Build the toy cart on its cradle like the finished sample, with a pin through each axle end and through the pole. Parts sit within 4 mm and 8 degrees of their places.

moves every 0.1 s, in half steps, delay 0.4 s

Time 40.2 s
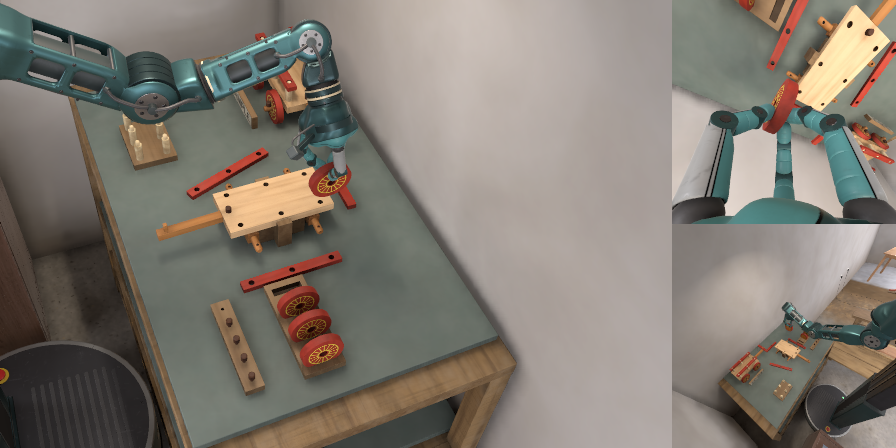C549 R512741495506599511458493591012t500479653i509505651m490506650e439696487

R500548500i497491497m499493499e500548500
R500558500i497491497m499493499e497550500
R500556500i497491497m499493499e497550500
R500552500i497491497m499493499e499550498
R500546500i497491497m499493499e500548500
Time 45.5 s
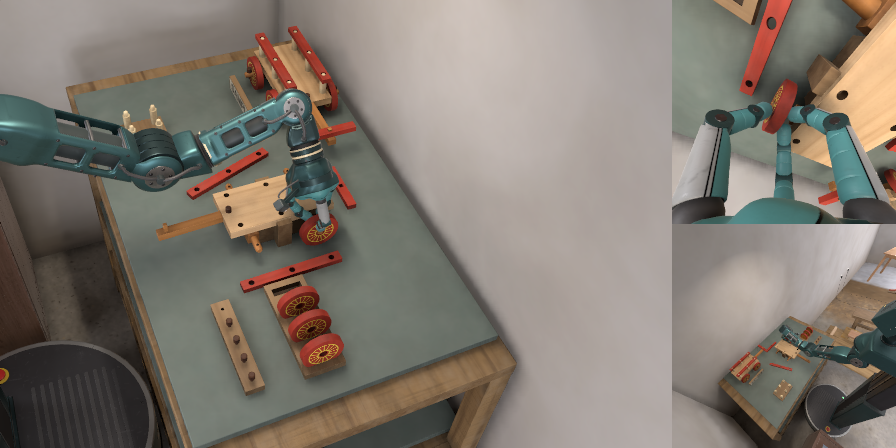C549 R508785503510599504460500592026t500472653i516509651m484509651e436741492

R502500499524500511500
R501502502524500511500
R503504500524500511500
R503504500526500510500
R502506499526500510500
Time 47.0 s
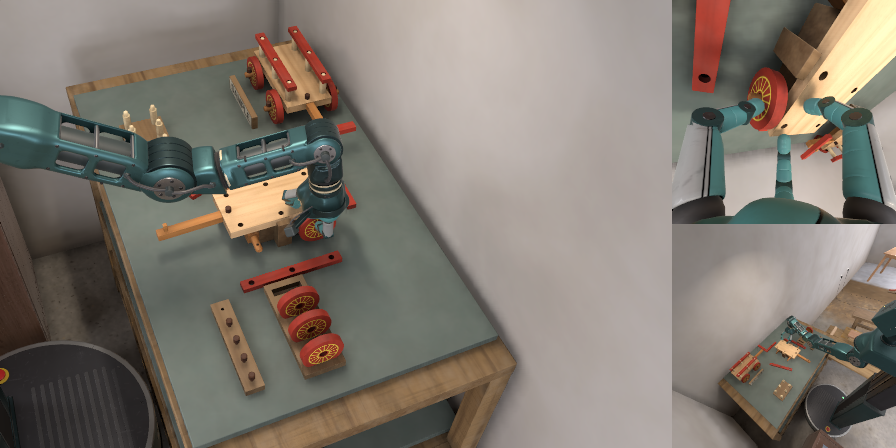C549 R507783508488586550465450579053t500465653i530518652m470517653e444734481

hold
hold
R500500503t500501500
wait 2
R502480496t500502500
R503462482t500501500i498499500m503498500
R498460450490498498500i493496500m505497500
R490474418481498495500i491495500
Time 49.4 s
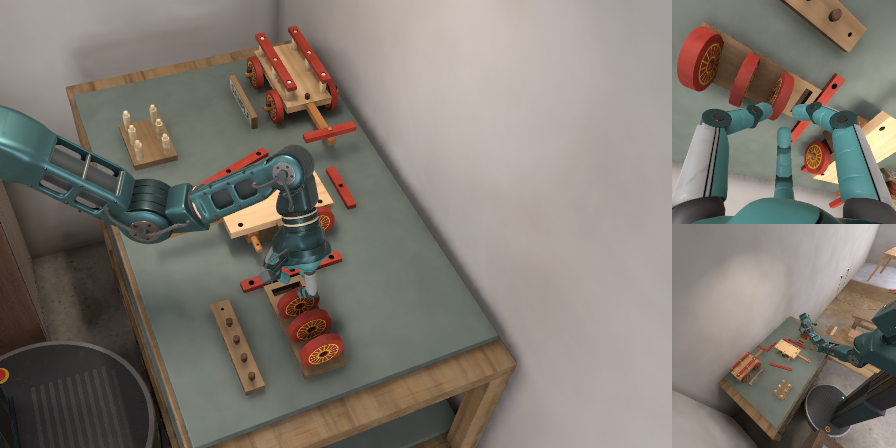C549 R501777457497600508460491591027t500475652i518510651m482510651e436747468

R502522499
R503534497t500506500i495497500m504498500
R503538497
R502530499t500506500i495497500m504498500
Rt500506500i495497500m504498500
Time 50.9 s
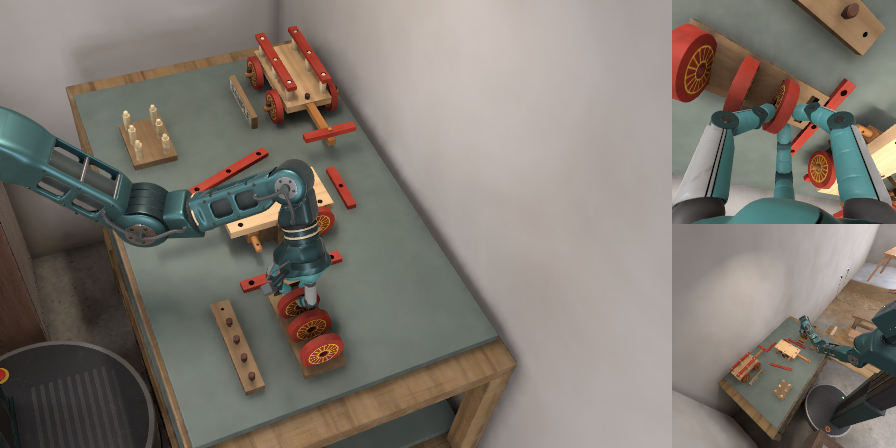C549 R501785457496600508460491591018t500480653i515509651m487508652e434749467

R531464552521522478500i496496497m506495496
R550470578532534469500i497496498m506494496
R557470587538540467500i497496498m505494497
R557464590540542467500i497495498m505494497
R553458588543544470500i497495498m504493497
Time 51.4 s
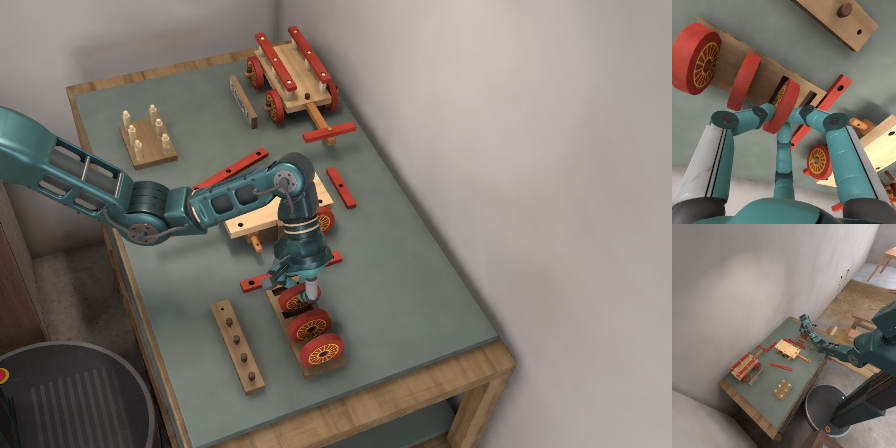C549 R503779460501599512463489592012t500479653i510506649m490506650e436747468

R549450586547546472500i497495498m504493497
R547444583548548474500i498494498m504492497
R545440582551550477500i498494498m504492497
R540436575555552482500i498494498m504492496
R534436570557554488500t500514493i498494498m503492496
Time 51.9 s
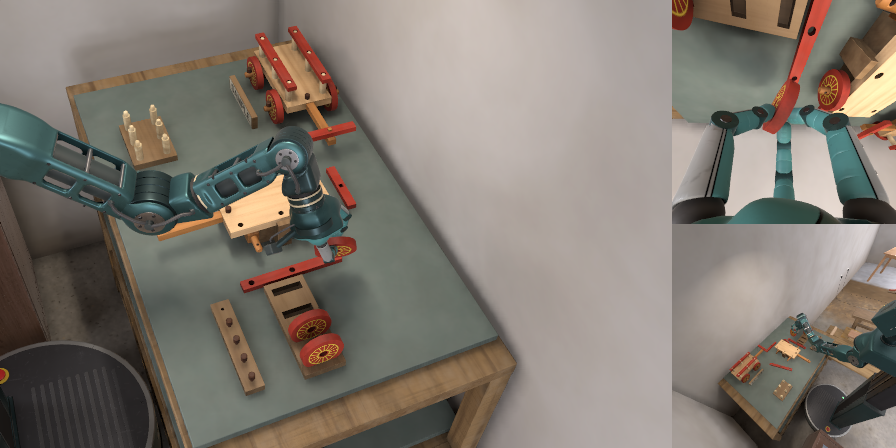C549 R518770483536585537491464593013t500479653i511506650m490506650e438745473

R526438564556554490500i499494498m503492496
R519440559557552495500i499494498m502492497
R513444554558552499500i499494499m502491498
R506448549559552506500i499494499m502491498
R498456545557552513500i500493499m502491498
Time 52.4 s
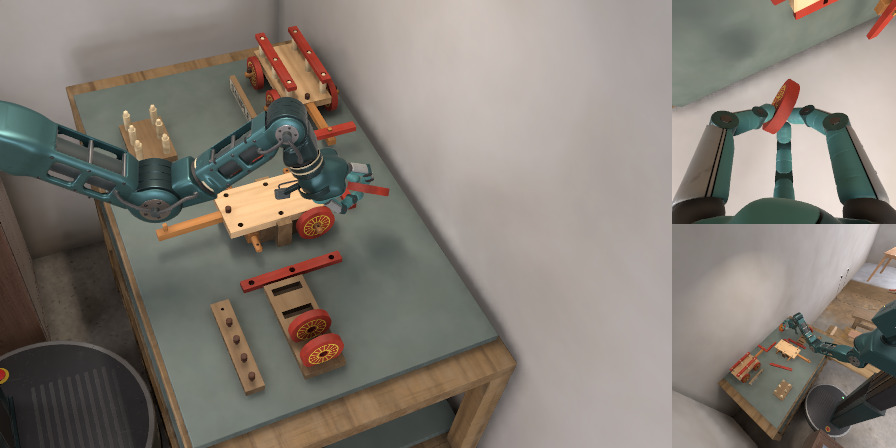C549 R529753503568557546519425564013t500479653i511506650m490506650e438743479

R491462543555550517500t500515493i500493498m502491497
R484470541556550522500i500493498m502491497
R474478541554550526500i500492498m502492497
R466484540554548531500i500492498m502492497
R457492542550546537500i500493499m502492497
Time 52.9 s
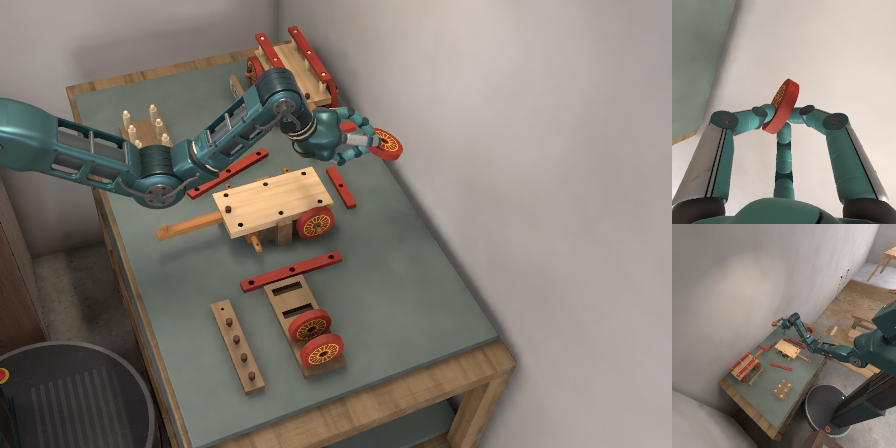C549 R531740516585540534540409507013t500480653i511506650m490506651e438741485

R448496544550544542500i500493499m502492497
R438500547546542548500i500493499m502492498
R429502549541540551500i500492499m502492498
R421502551537540555500i500492498m502492497
R411504552534538558500i500492498m502492497
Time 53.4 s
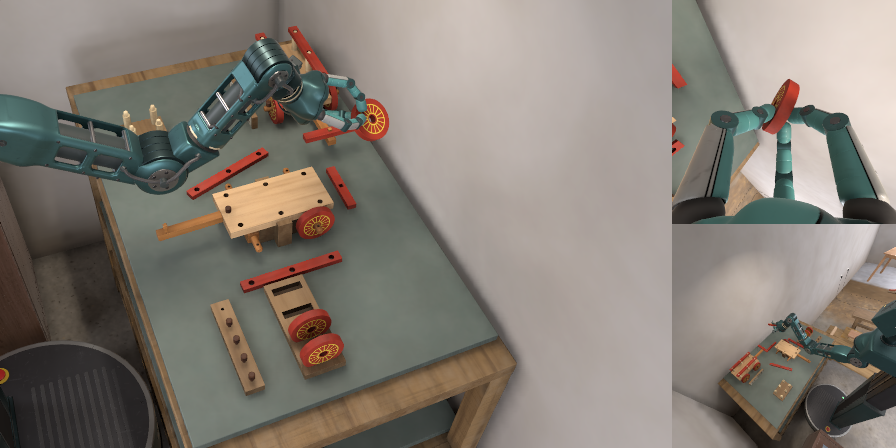C549 R523736526584551517552432448013t500480653i511506650m490506650e438739491

R409516550526534558500i500492498m502492497
R417538541516528559500i500492499m502492498
R439568529504520553500i500492499m502492498
R467594516493512542500i500492498m502492498
R491610508486504534500i500492498m502492497
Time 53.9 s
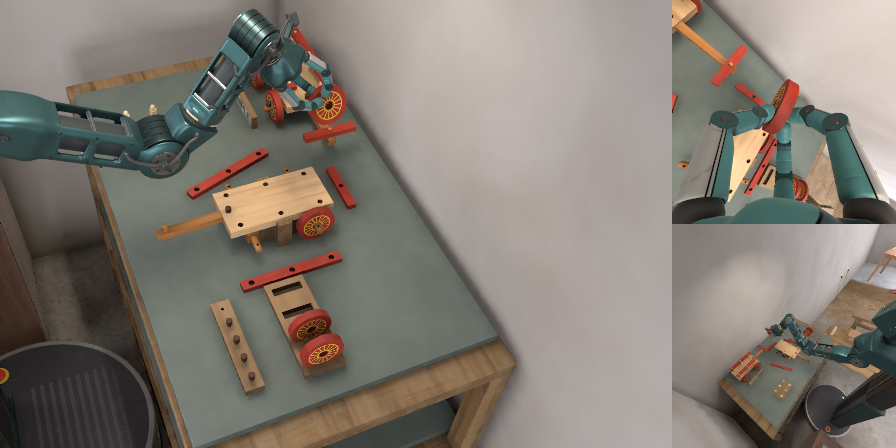C549 R502737539558580514548480415013t500480653i511506650m490506650e437736498

R500616503483500529500i500492498m502492497
R503616500483500527500i500492498m502492497
R501614502484500525500i500492498m502492497
R503600500486500521500i500492498m502492498
R503576500488500517500i500492499m502492498
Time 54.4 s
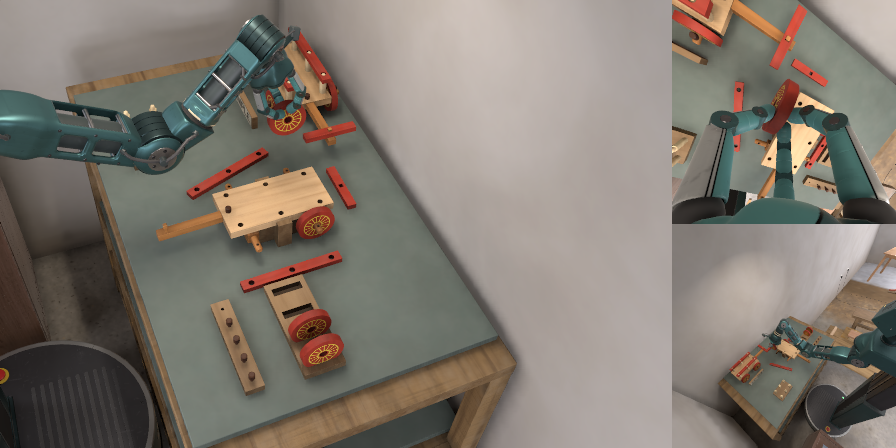C549 R490759544524597506541496409013t500480653i511506650m490506650e435738500

R502546499493500511500i500492499m502492498
R500518500i500492498m502492497
Ri500492498m502492497
R500498500i500492498m502492497
Ri500492498m502492497
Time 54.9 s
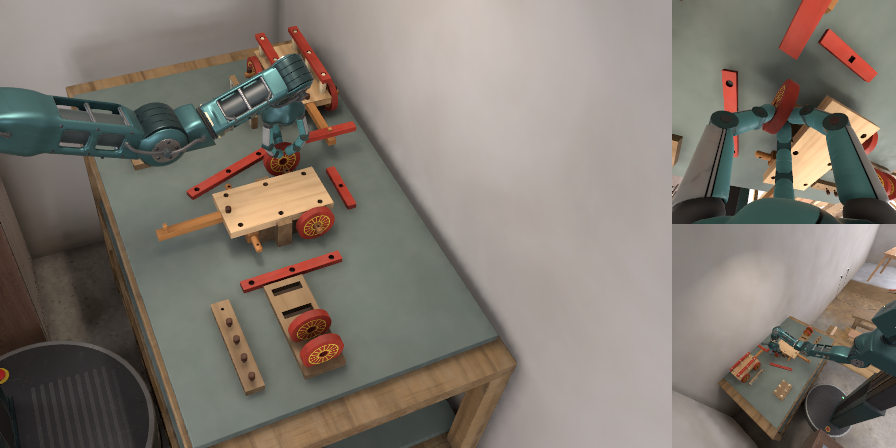C549 R491783544504600493542492410013t500480653i511506650m490506651e438732502

Ri500492498m502492497
Ri500492498m502492498
R502500499503500500500i500492499m502492498
R502500496504500502500i500492499m502492498
R503500495507500502500i500492498m502492497
R505500496507498502500i500492498m502492497
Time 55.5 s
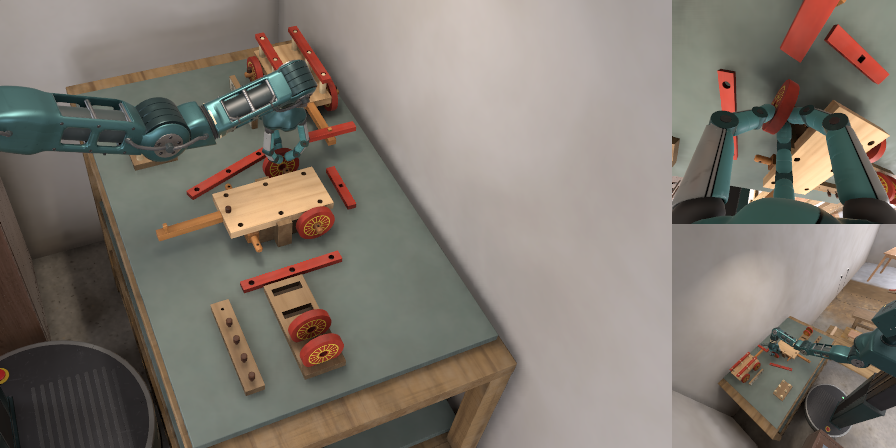C549 R490785544503600493542492410013t500480653i511506650m490506650e438732502

R505500496508498504500i500492498m502492497
R505500496507500505500i500492498m502492497
R505500496505500503500i500492498m502492498
R503500497504500502500i500492498m502492498
R502500496503500500500i500492499m502492498
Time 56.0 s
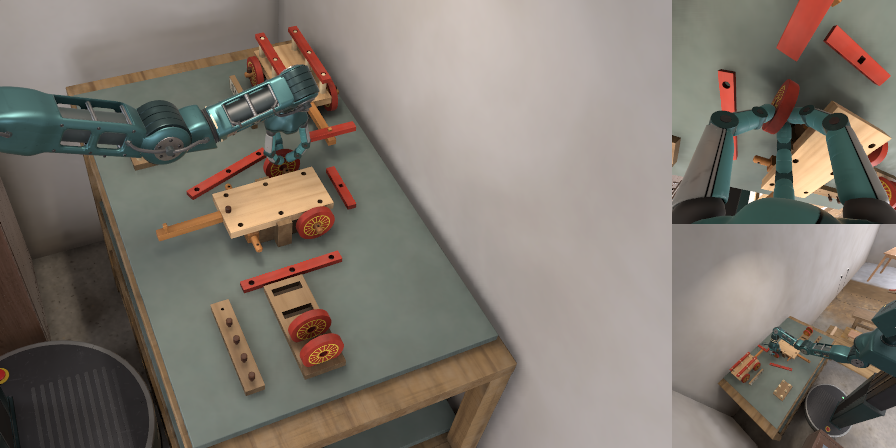C549 R491785544502600497543497410013t500480653i511506650m490506650e439732500

R501500494i500492498m502492497
R501502492i500492498m502492497
R506500488i500492498m502492497
R507500484i500492499m502492498
R509498482i500492499m502492498
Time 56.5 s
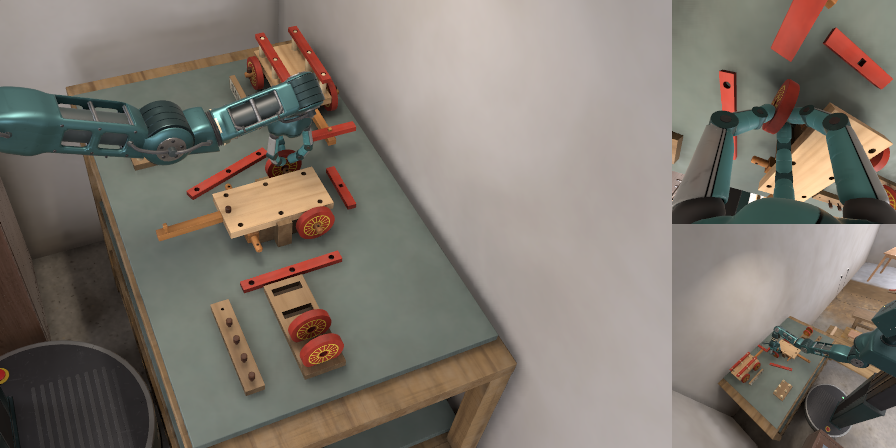C549 R492785543500600501543501410013t500480653i511506650m490506651e440731498

R507500484i500492498m502492497
R507500487i500492498m502492497
R504500492i500492498m502492497
Ri500492498m502492497
Ri500492498m502492497
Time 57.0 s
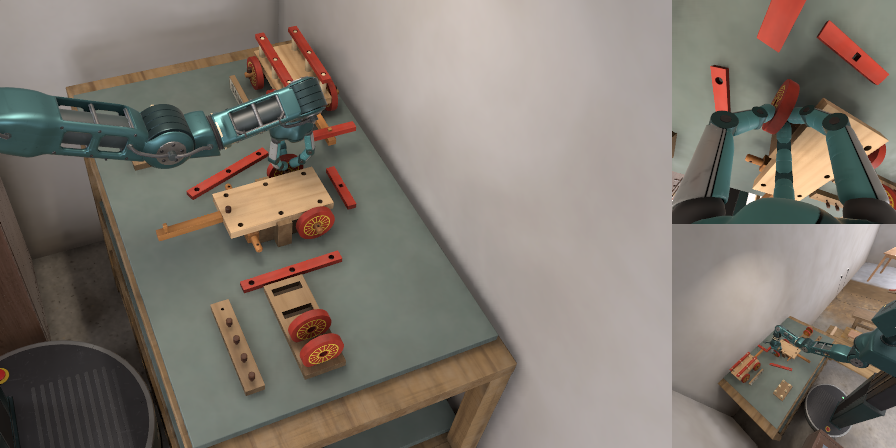C549 R494785539500600501543501410013t500480653i511506650m490506651e441731496

Ri500492498m502492498
Rt500511495i499496499m502495498
Rt500504499i500498500m501498500
R500500500500500503500t500499500i501500500m499500500
Rt500499500i501501500m499501500
Rt500499499i502501500m498501500
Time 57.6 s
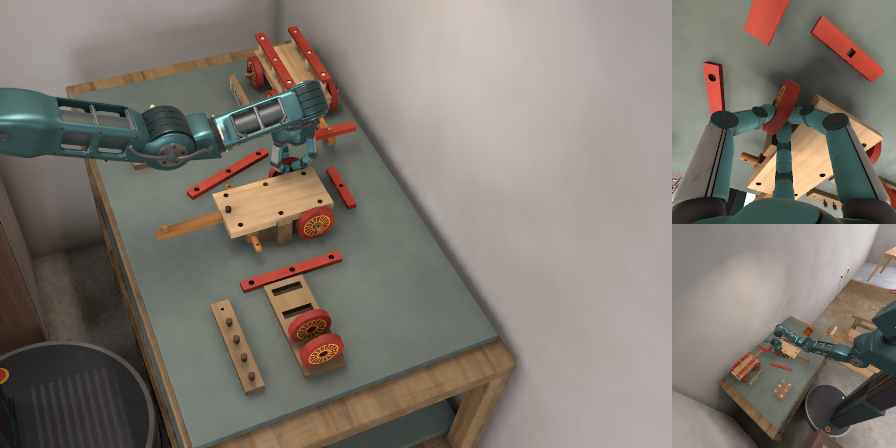C549 R494785538500600501543501410013t500480653i511506650m490506650e441731496

Rt500499499i503502500m497502500
R500498500t500495499i507504500m492504500
R500488500495500497500t500489500i513507502m486508501
R500478500488500492500t500488500i515509502m484509502
R500480500484500490500t500493500
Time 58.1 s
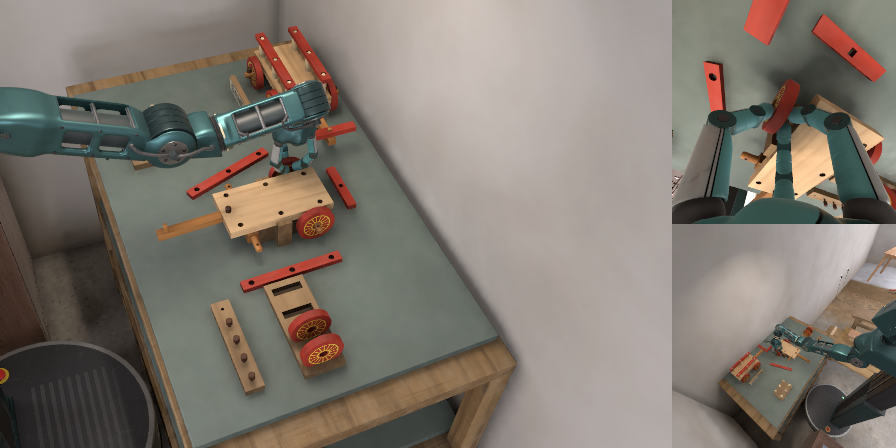C549 R494785538499600501543502410018t500476653i513507650m488507651e442730496

R498492501481500489500t500498500i507504501m493504501
R498498501478500489500
R498500501477500490500
R500502500477500490500
R500504500478500489500
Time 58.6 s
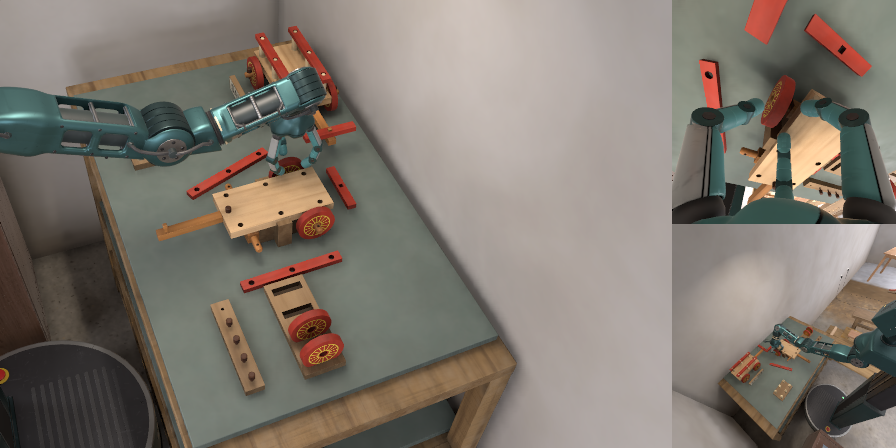C549 R494782538505600491542490410051t500464653i529517652m471517652e440731499

R500504500478500489500
R500506500480500491500
R500508500480500491500
R500510500480500491500
R502506490487500493500
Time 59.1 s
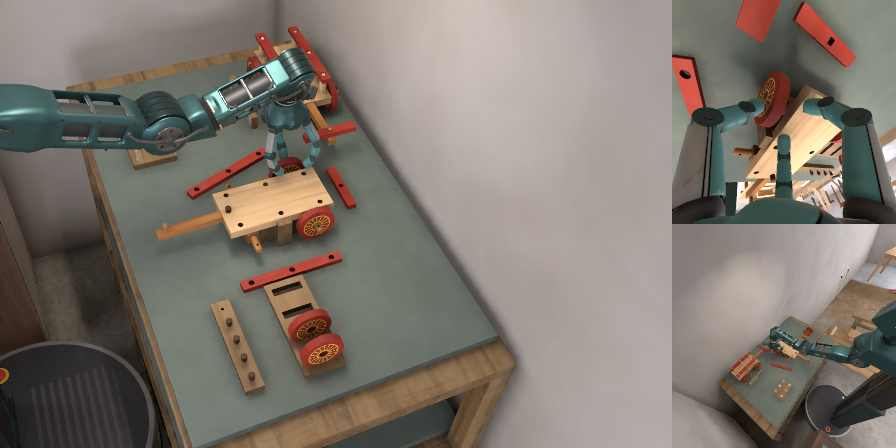C549 R495783537514595472540469414053t500465653i530517652m470517652e437730505

R509502482
R510500477
R509500480
R506500488
hold
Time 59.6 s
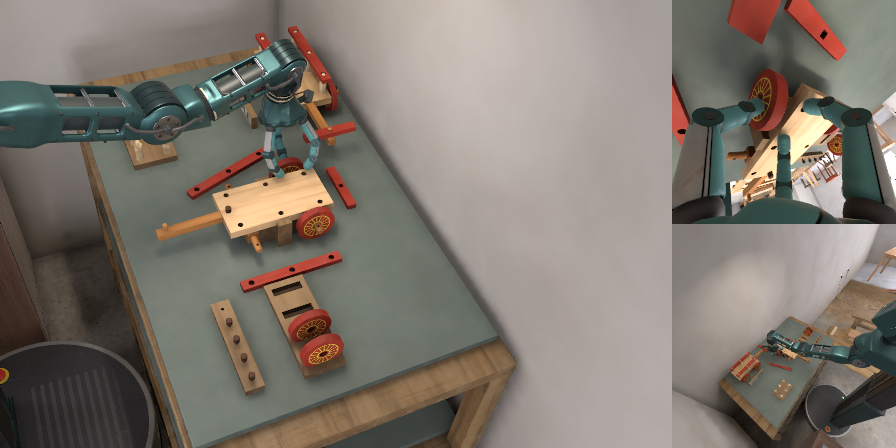C549 R495784535520589460538455419053t500465653i530517652m470517652e435729508

hold
hold
hold
R500500497
R500500497
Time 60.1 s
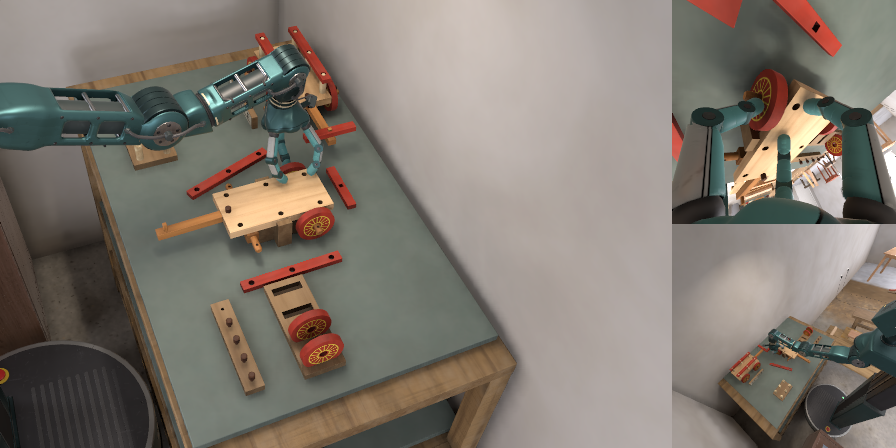C549 R497784533520590460538455419053t500464653i530517652m470517652e436730507

Rt500501499
Rt500502499
hold
Rt500502500
hold
R500486503
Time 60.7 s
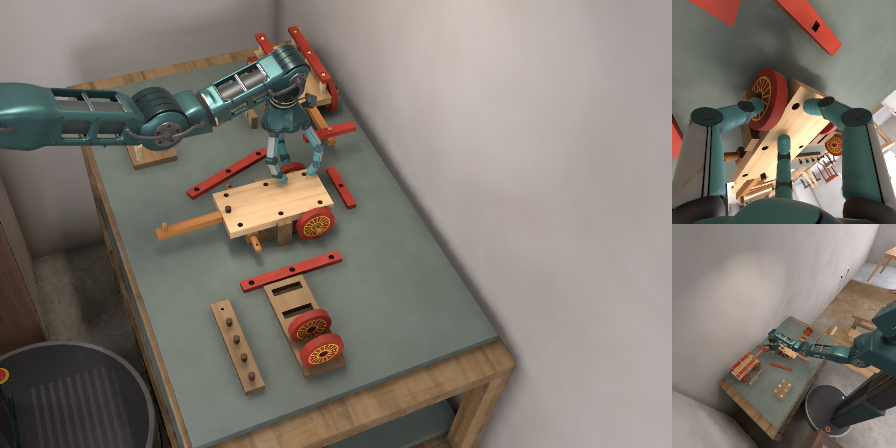C549 R497784532520590460538455419053t500464652i530517652m470517652e436730507

R496466508t500501500i499500500m501499500
R496446495502506499500t500499500i494497500m504498500
R500438472504514499500t500499500i492495500
R507454433509524498500i496498500m504498500
R513480405513530497500i496498500m504498500
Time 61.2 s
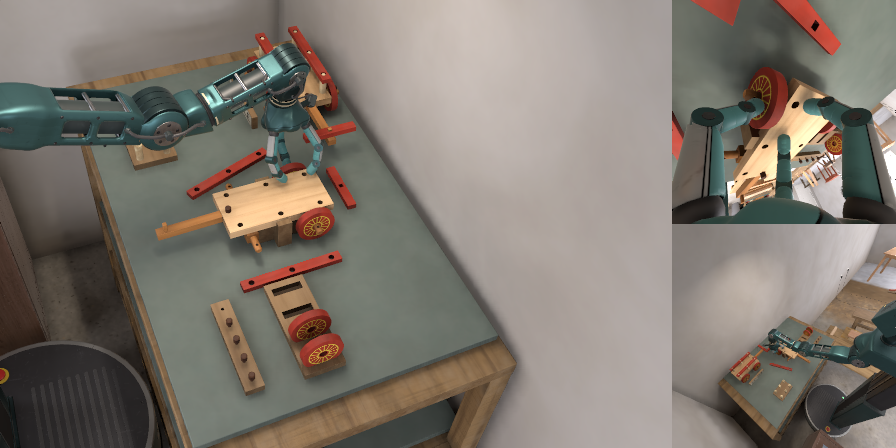C549 R497781533520590460538455419052t500465652i530517652m470517652e436729507

R514500386515536496500m504498500
R514504383515538496500t500501500i499499500m501499500
R514504383516538497500t500505499i495497498m505497498
R514504386516538497500t500503500i499500500m502499500
R514504386515538496500t500504500
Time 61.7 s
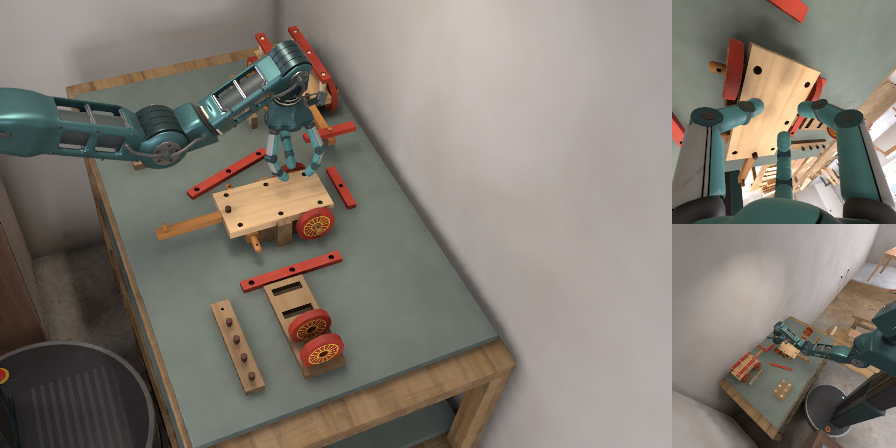C549 R498772516514592465519462409043t500464652i523513652m476514652e437737496

R514504386513538497500t500504501
R514502383515538496500t500504500
R514502383515538496500t500505500
R512504385515536496500t500503499i497498499m504498499
R514504386515536496500t500501500i501500500m501500500
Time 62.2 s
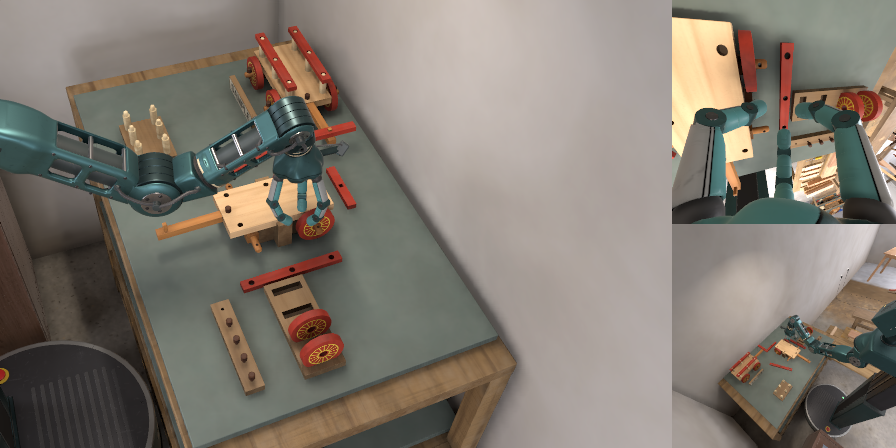C549 R502773487506596474486476404036t500470652i521512652m478513652e438744476

R514504386515538496500t500501500i499499500m501499500
R513502389515536496500i501501501m498501501
R510510410510530497500
R506520441507520497500m499501500
R504522473
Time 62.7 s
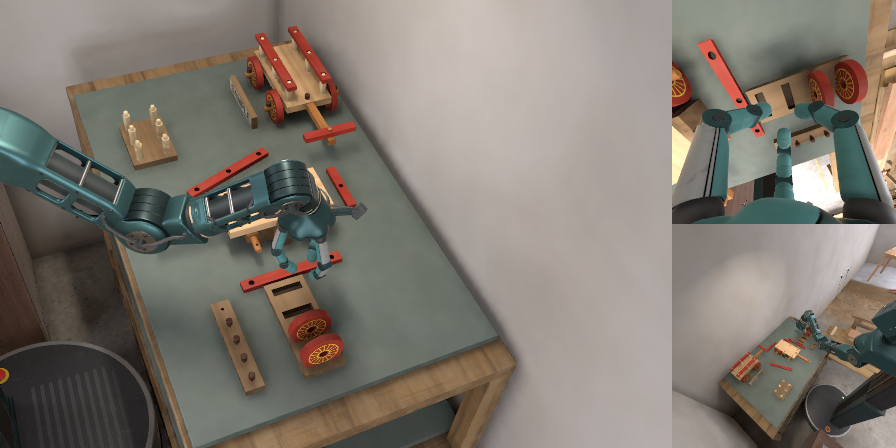C549 R505774458503599487454489412032t500474652i521512652m480512652e437746458

R501510492
hold
hold
R500500500
hold
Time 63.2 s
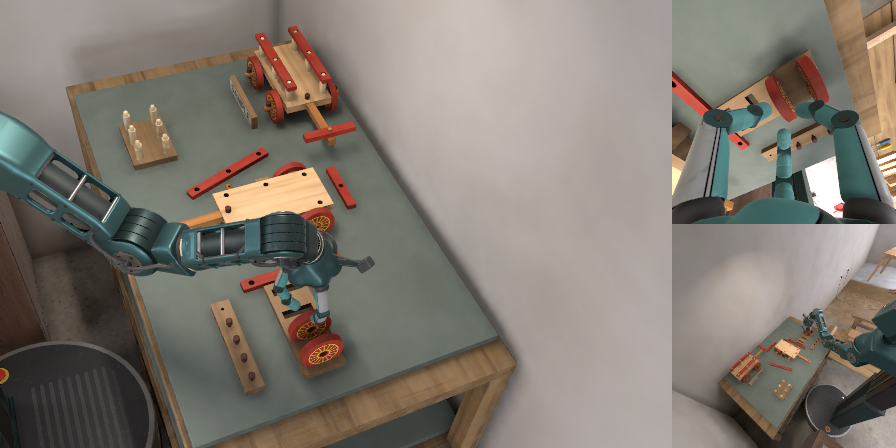C549 R507778444503600492441496419033t500475652i521512653m478512652e436745449

R501504502
R501518504
R502530506t500503500i496498499m503498500
R501536504t500504500i495497499m504498500
R501532502t500504500i495497500m504498500
R500520500t500504500i496498500m504498500
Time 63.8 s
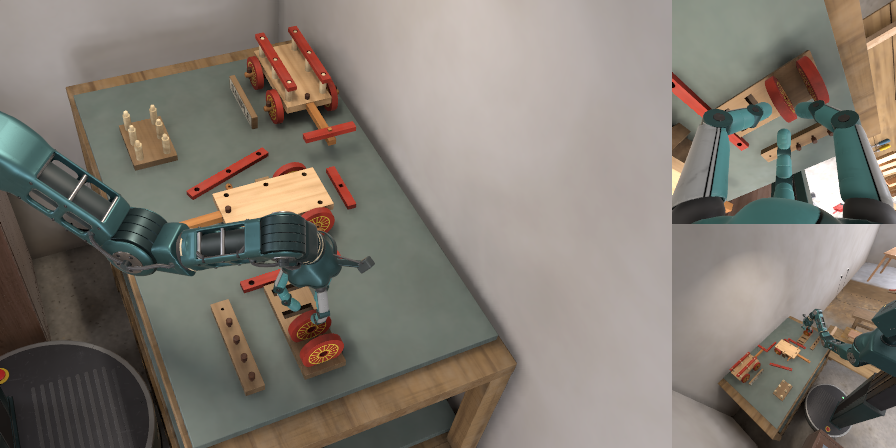C549 R507779444504600492441496419033t500475652i521512653m478512652e435746450

Rt500504500i496498500m504498500
Rt500504500i500500499m505497500
Rt500505500i500500499
Rt500505500m506497499
Rt500505500m501499500
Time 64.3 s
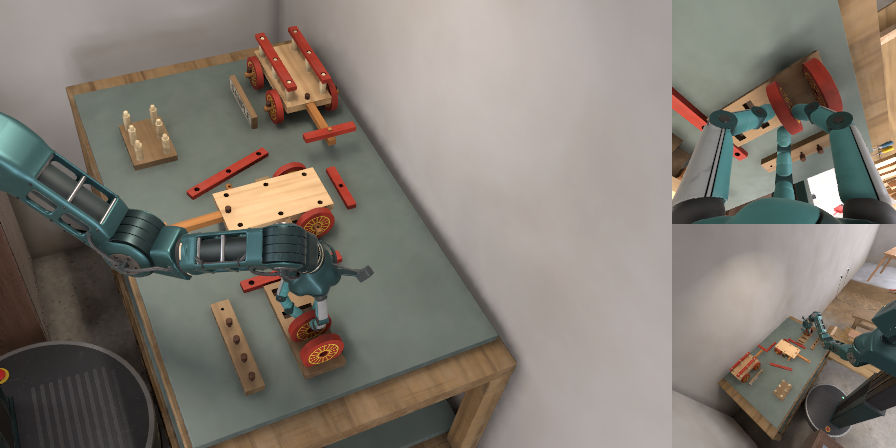C549 R507785445503600492441496419022t500480652i517510653m483510653e434748450

Rt500505500i499499500
Rt500506500
Rt500506499
Rt500507499i498499499
Rt500504498i494497497m504498498
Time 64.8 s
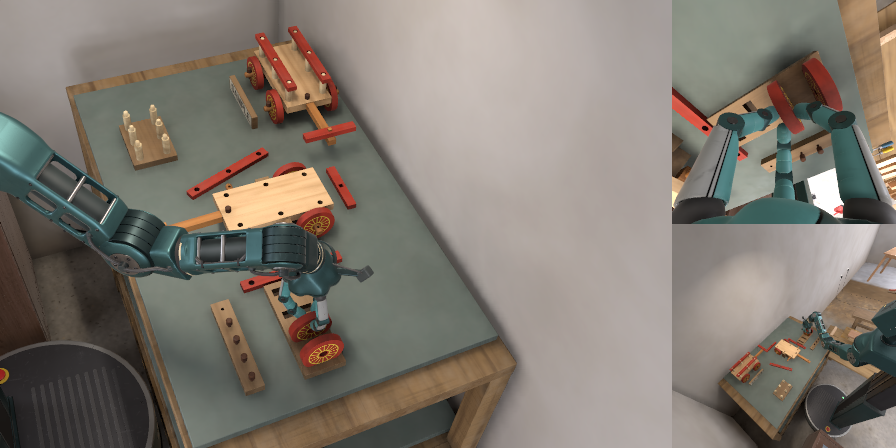C549 R507785445504600492441496419017t500486653i519511653m487508653e434748450

Rt500507496i488493495m509495495
Rt500510494i483490492m514492492
Rt500510494i483490492
hold
hold
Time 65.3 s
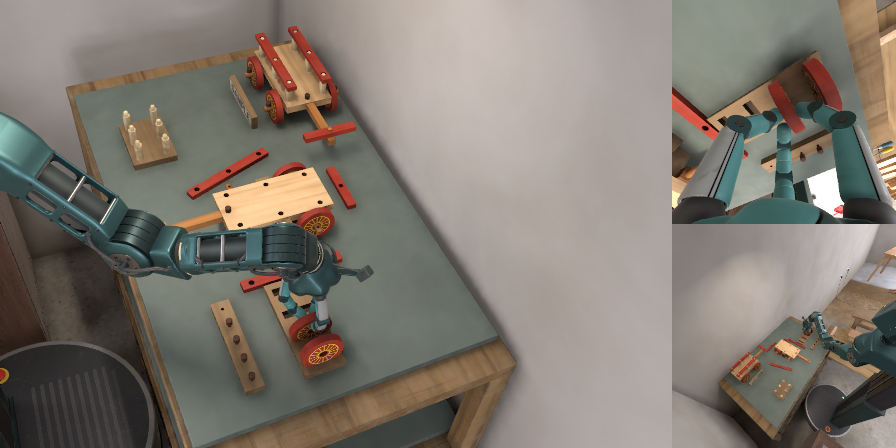C549 R507785445504600492441496419012t500491652i520512653m490506651e434748450

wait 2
R498480501
R496460508
R482454535502502499500
R464462567503500497500
R452468587505500496500
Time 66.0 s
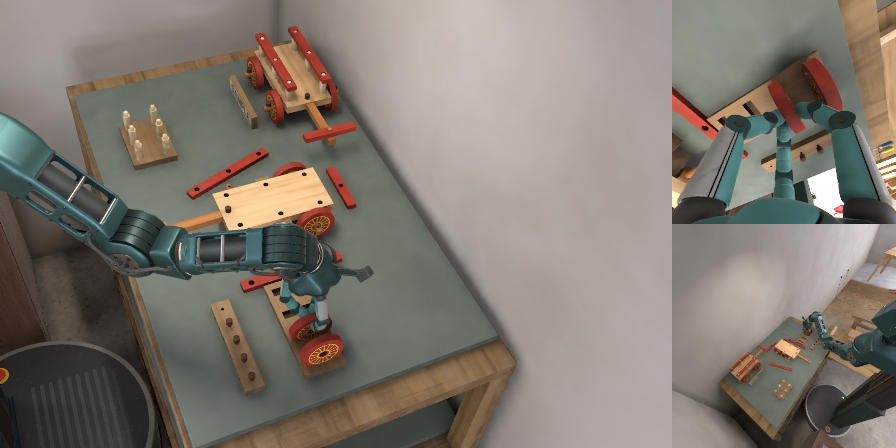C549 R507784445503600492441496419009t500493651i520511653m493504650e434747450

R450468597503500495500
R450468597503500495500
R449468595505500496500
R450468594506500495500
R450468597506500495500
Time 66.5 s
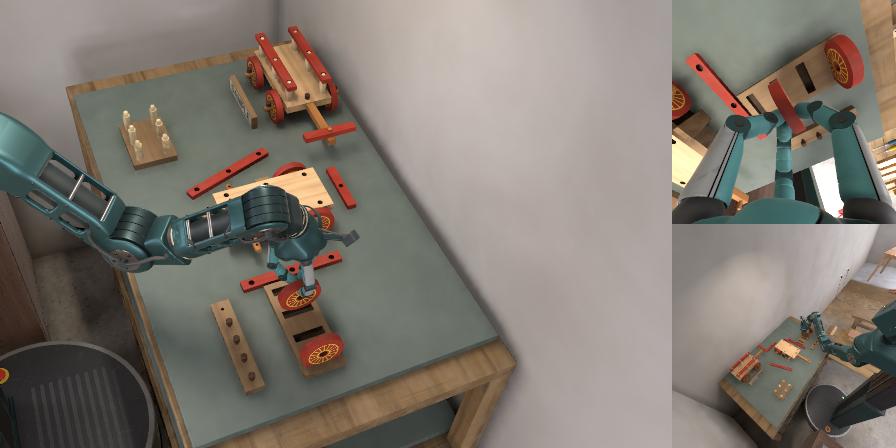C549 R499774461507600494441500419008t500493651i520511653m493504650e430753458

R450468597505500496500
R449470595505500496500
R450468594505500496500
R450468594505500496500
R451468596505500496500
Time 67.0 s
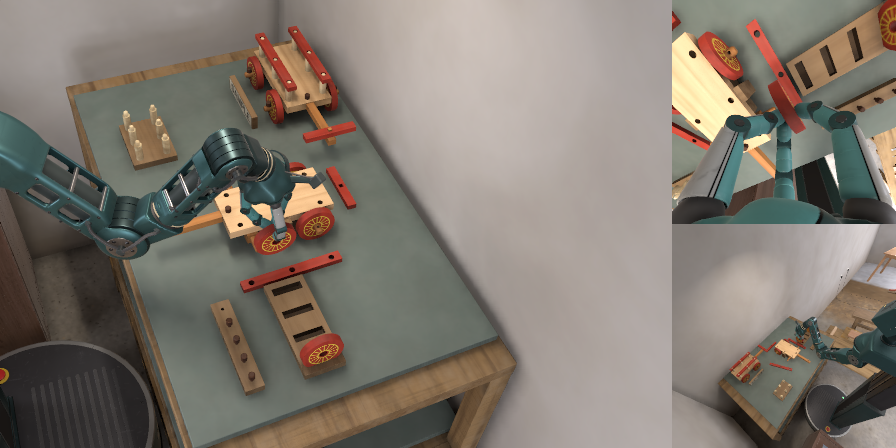C549 R486766486512599498441506419008t500493651i520511653m493504650e425759470

R450470597506500495500
R450468597505500493500
R450472594
R452496593
R457526584498500504500
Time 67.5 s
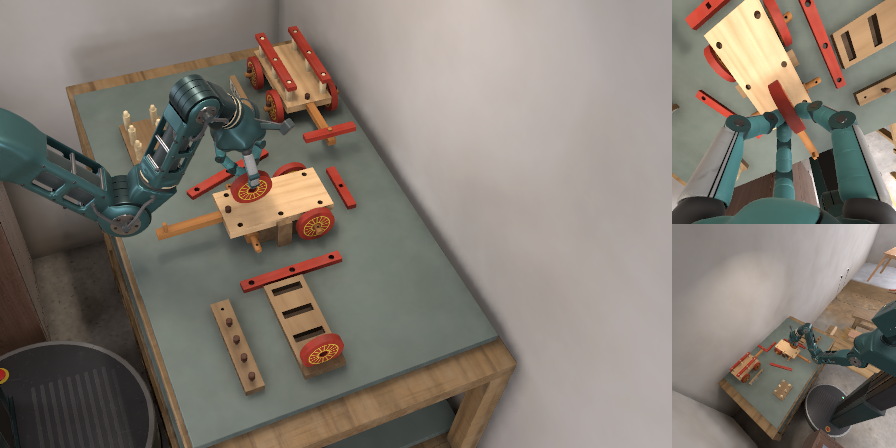C549 R473758510516599502441512420008t500493651i520511653m493504650e421759484

R471566557495500509500
R487594528491500515500
R499610508490500516500
R501606502490500516500
R500586500492500512500
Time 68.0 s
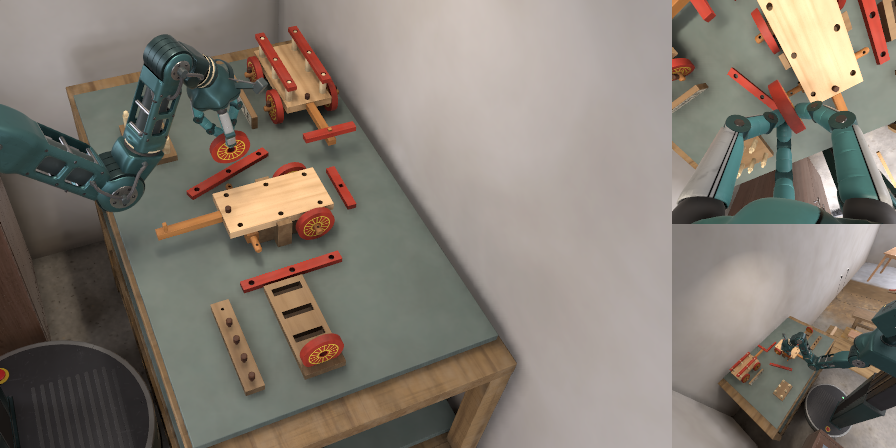C549 R462760532515599502441510420008t500493651i520511653m493504650e413761496

R500560500496500508500
R500530500498500504500
hold
hold
hold
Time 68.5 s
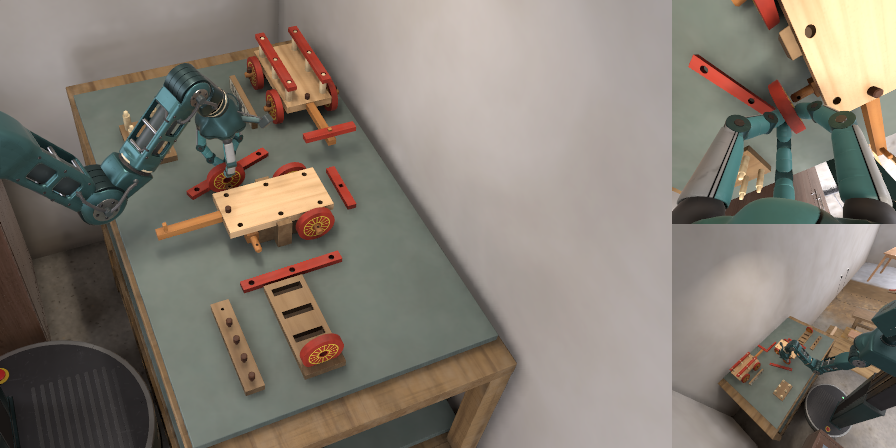C549 R461784533503600494441497420008t500493651i520511653m493504650e406766492

hold
hold
R501498502
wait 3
R498500501499498498500
R498500501496498498500
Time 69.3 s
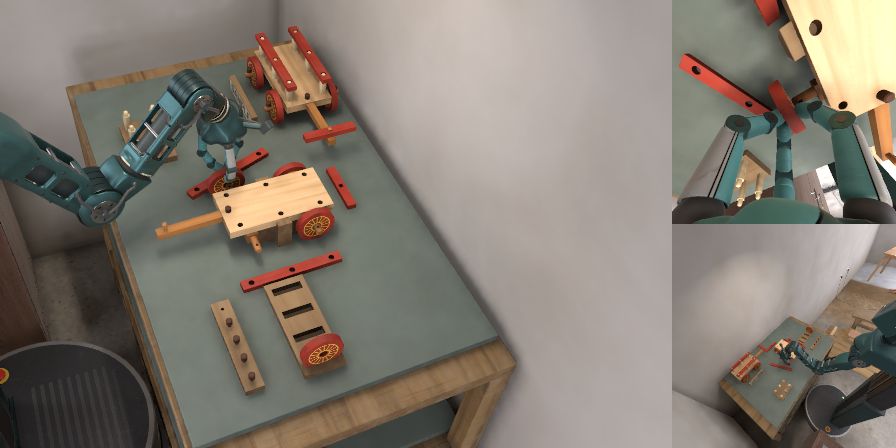C549 R461785533502600493441496420008t500493651i520511653m493504650e406766492

R498500504495500497500
R498500504495500497500
R498500504495498497500
R500500503493498498500
R500500503493500498500
R500500503496500498500
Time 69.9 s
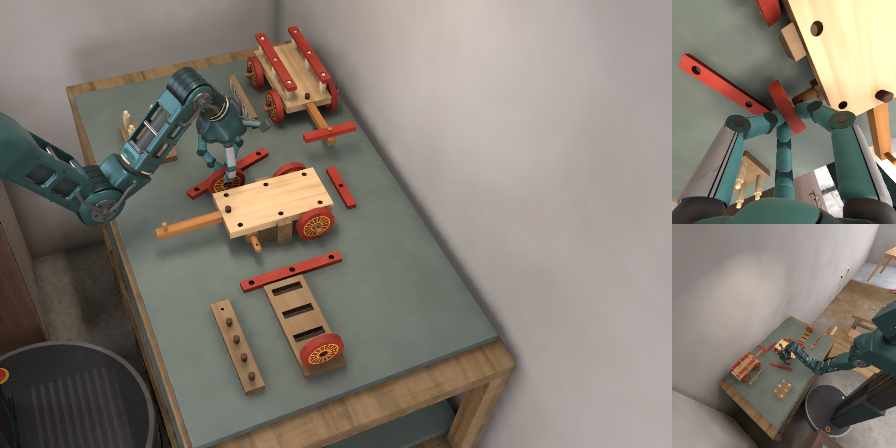C549 R461785533504599491441495420008t500493651i520511653m493504650e405766493

R500500500
R500500497
R504500492
R507498487
R508498481
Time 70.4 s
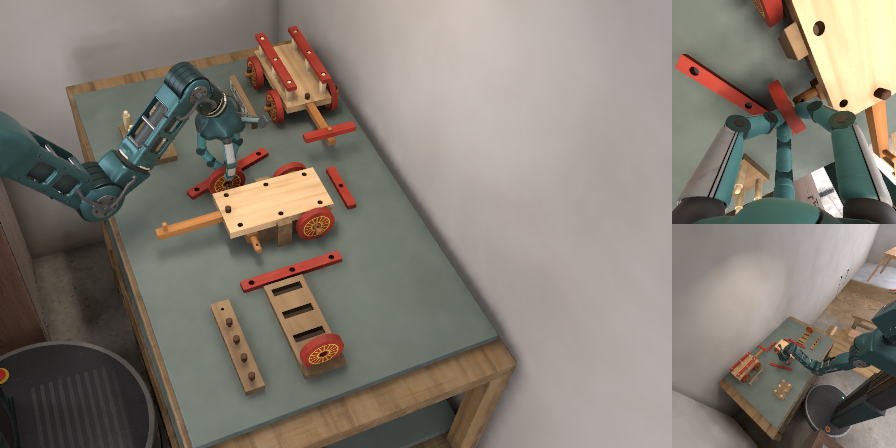C549 R461785534506599486442492419008t500493651i520511653m493504650e405766494

R508500481
R508500481
R506500485
R504500492
hold
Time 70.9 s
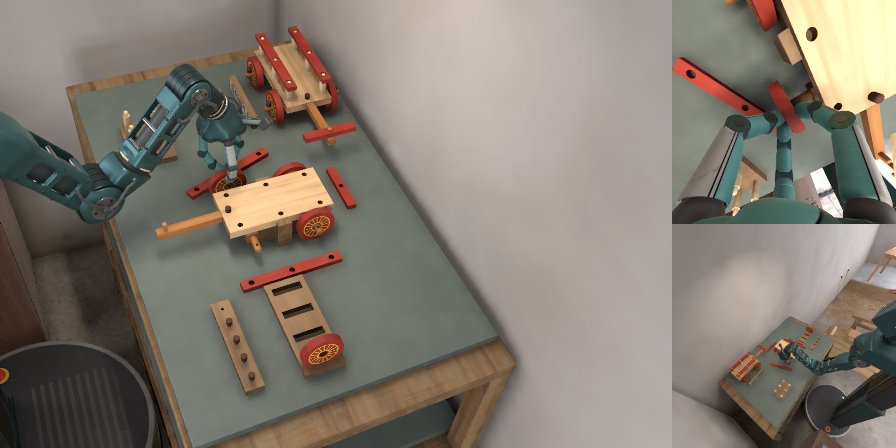C549 R462785531506599487442493419008t500493651i520512653m493504650e406766492

hold
R500500500498500501500
Rt500499498i489494494m501499498
Rt500483501i501501498m487507502
Rt500478501i510506499m478513503
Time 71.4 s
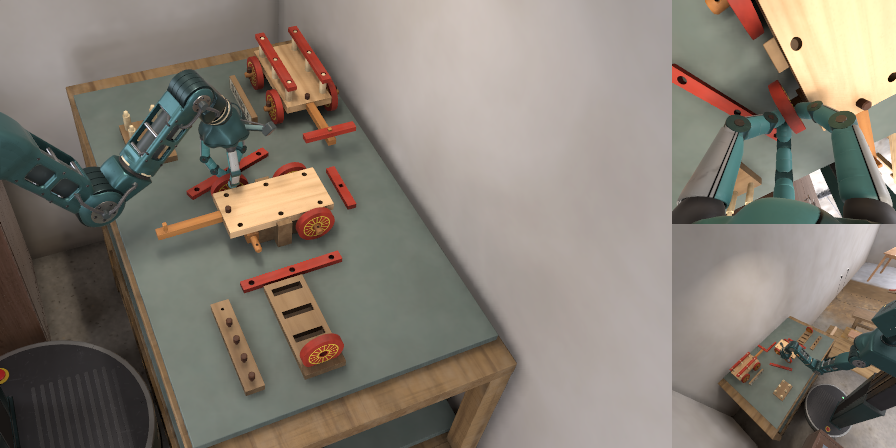C549 R463785528506599486442493419008t500493651i520512653m493504650e406766491

R500498500t500479502i512507500m477513503
Rt500485501
R502490499496500498500m494503500
R500482497493500495500t500497500i505503501
R500484497489500493500i504502501
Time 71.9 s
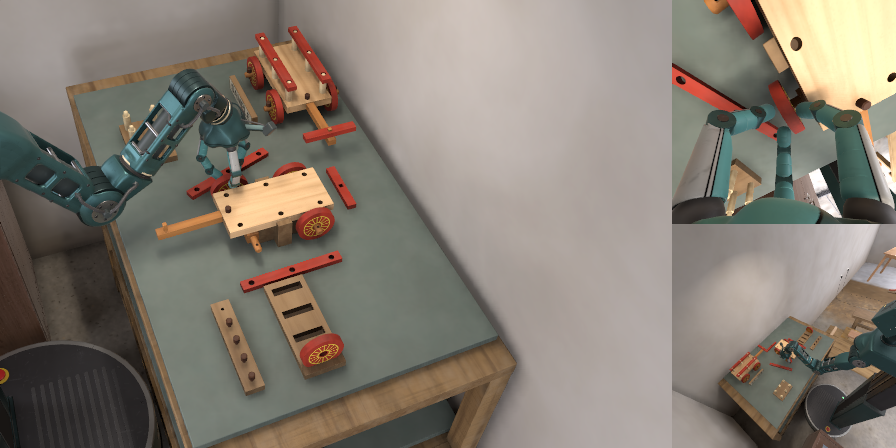C549 R463785528506599486442492419041t500472652i526515652m475515652e406766492

R499492498487500493500i501500500
R500500500485500494500i499499500
R500502500487500493500
R502506499487500493500
R500508497487500493500
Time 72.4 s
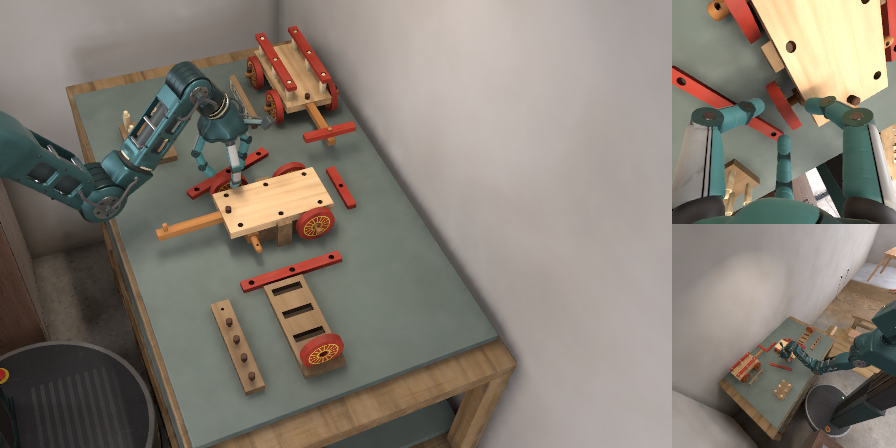C549 R463782528510597479441489420055t500465652i532518653m469518652e406765494

R500508497485500494500
R500510497485500494500
R500512500485500494500
R502512499487500493500
R505508491
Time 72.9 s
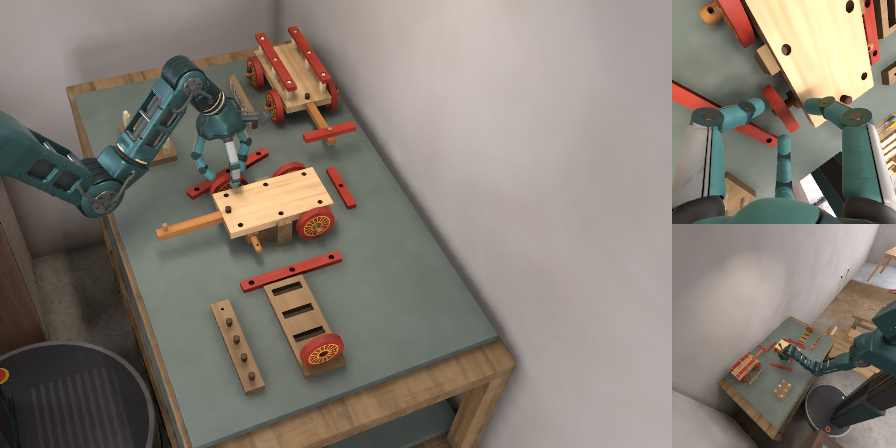C549 R464784527515593467440482422054t500465652i531518653m469518652e404765496

R507502484
R508500478
R508500481
R506500488
R502500496
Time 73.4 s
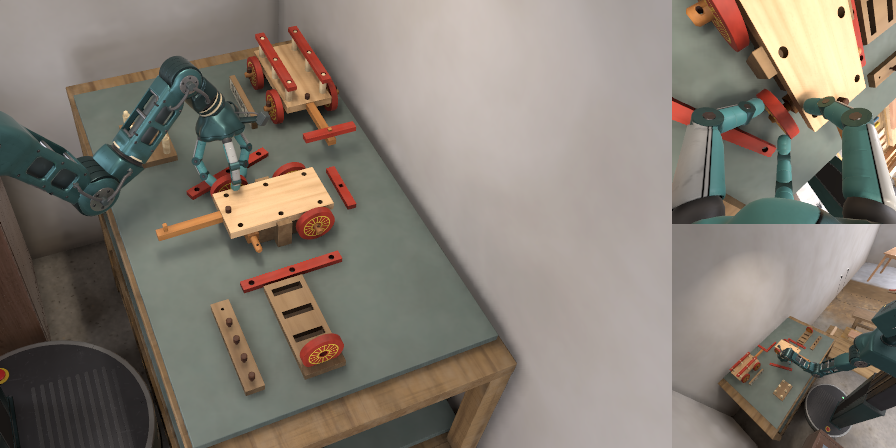C549 R465786525519589459439478424054t500465652i531518653m469518652e403766497

Rm501499500
hold
hold
R498480501497500500500m502499500
R498458501t500503500i497499500m503498500
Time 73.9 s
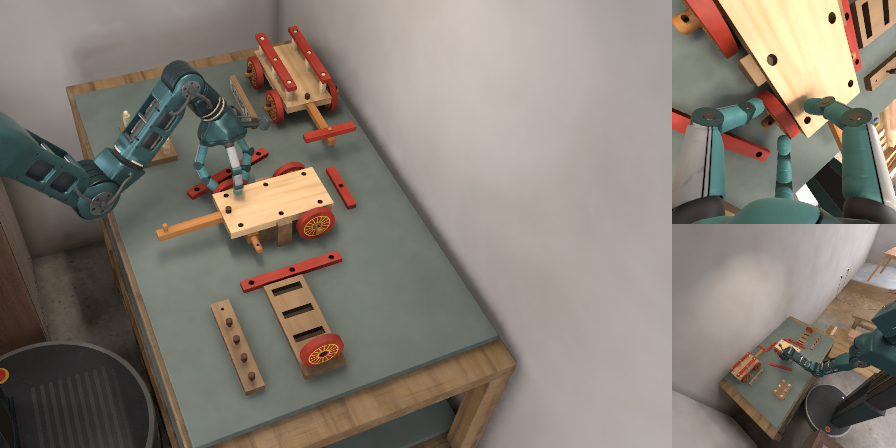C549 R466786523519589460439478423054t500465652i531518653m468518652e403766496

R509440485503500500500t500508500i493496500m507496500
R520440461507500502500t500501500i499499500m501499500
R536460430513500503500t500505499i493496498m507496498
R547484405517498502500t500502500i498499500m502499500
R551498392518498503500t500505500i496498500m503498500
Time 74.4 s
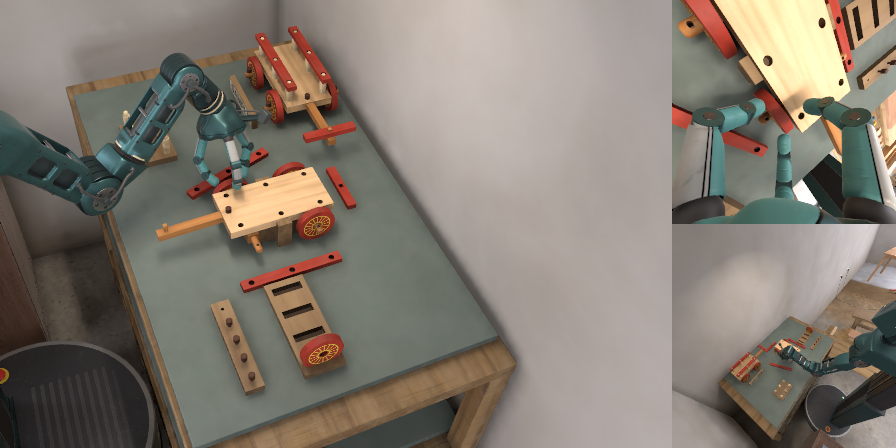C549 R466779522519589459440478423048t500468652i528516653m472516652e405764498

R551500392518498503500t500504501i498499501m502499501
R551500395517500502500t500503499i496498499m504498499
R552500396518500501500t500507497i490494496m510494496
R552500396518498501500t500501500i499499500m501500500
R553500393518498503500t500498501i502501501
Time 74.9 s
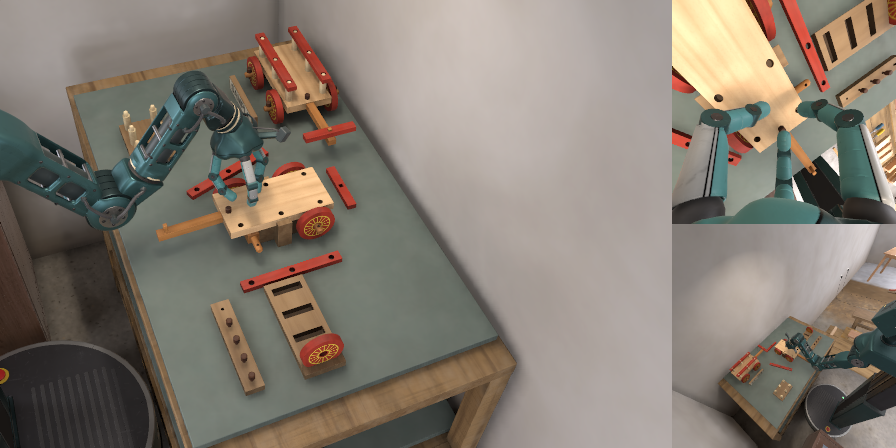C549 R477774500517595472441487420036t500474652i523513652m476514652e414764484

R550502393518498503500
R551500395520500502500
R551500395518500501500
R551500395517498502500
R551502395517498502500
